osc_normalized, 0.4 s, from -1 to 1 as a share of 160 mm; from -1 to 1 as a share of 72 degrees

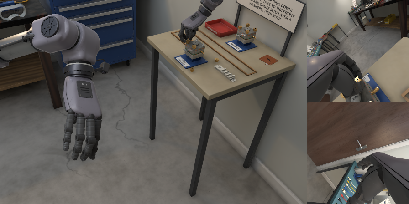R 338 -367 291, -13 -48 -87, 90 -42 9, 96, tips 15 -12 123, 26 105 124, 5 106 125, -16 106 122, -40 102 103. L 214 500 106, -1 1 -100, 62 78 0, 11, tips 17 -33 122, 21 -52 121, 5 -66 125, -12 -43 57, -28 -39 52. Base. Camera 700 -662 797, -37 65 -66, 86 52 3

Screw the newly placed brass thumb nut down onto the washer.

[0.000, 0.000, 0.000, 0.000, 0.000, 0.000, -1.00, 0.000, 0.000, 0.000, 0.000, 0.000, 0.000, 0.000, 0.000, 0.000, 0.000, 0.000, 0.000, 0.000, 0.000, 0.000, 0.000, -0.010, -0.001, -0.001, -0.002, 0.474, 0.39, -0.004, 0.000, 0.002, 0.007, -0.065, 0.009, 0.000, 0.007, 0.000, 0.001, 0.008, 0.033, 0.002, 0.006, 0.026, 0.000, 0.000, 0.000]
